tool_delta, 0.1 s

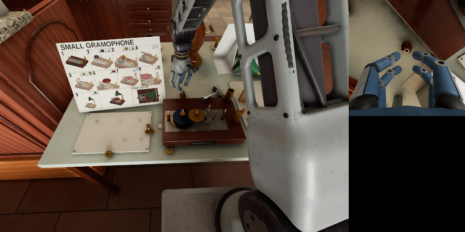R 29 485 567, 0 100 -1, -67 -1 -74, 24, tips 18 -21 147, 18 20 146, -18 21 147, -18 -20 146. Base. Head -3 53. Camera 554, 0 79 61, 100 0 0

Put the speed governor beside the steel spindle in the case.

R501500512500500501501t500500500i500500500m500500499r500500500 B500500500
